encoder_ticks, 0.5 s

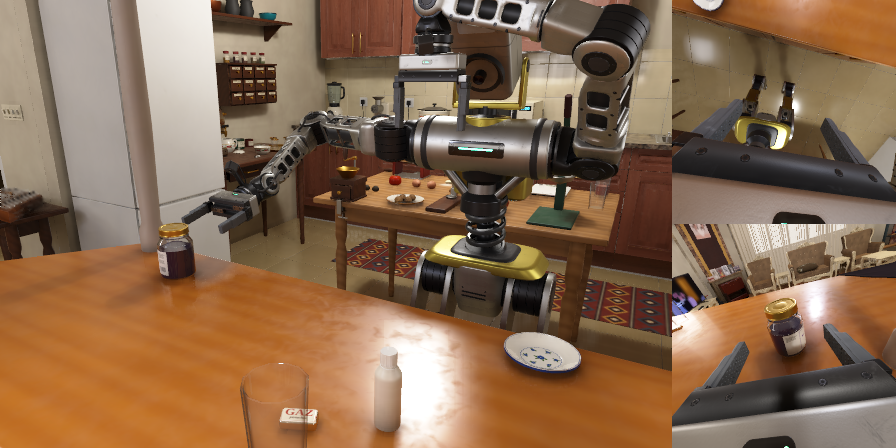R joints 81 110 -108 116 -70 -14 -27, 428 -497 91, 98 0 -21, 0 -100 0, 105. L joints 130 6 -78 90 -49 103 -87, 276 -42 316, 0 0 -100, 0 -100 0, 110. Torso joints 427. Camera 1139 293 399, -81 -51 -29, -53 85 -1
2973,3305,822,3366,1249,1885,1745,105,3528,2119,1163,3069,1490,3224,1058,110,427

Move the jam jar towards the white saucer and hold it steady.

2959,3131,784,3223,1274,1814,1761,105,3528,2119,1162,3069,1490,3224,1058,110,427
